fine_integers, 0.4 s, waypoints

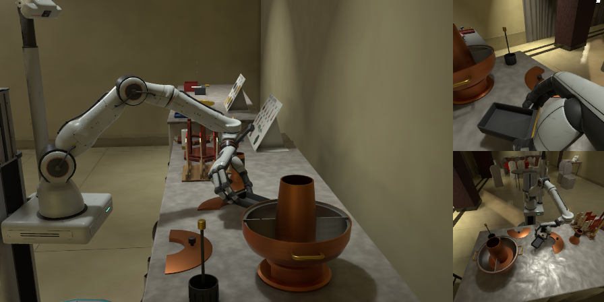R 690 56 104, 47 -40 -78, -65 -76 0, 64, tips 21 22 176, 34 107 178, 9 107 177, -14 59 81, -31 59 73. Base. Camera 724 -1454 688, -5 96 -27, 100 5 -1
68974,5553,10361,25970,-9589,9070,6383,2086,2156,17645,3385,10657,17765,866,10680,17733,-1432,5873,8058,-3086,5850,7293,0,0,0

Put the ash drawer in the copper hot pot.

67883,4776,12390,26328,-8823,9107,4922,2355,5378,17036,3256,9025,17464,807,9134,17327,-1416,6183,7868,-3064,5914,7241,2,-1,0
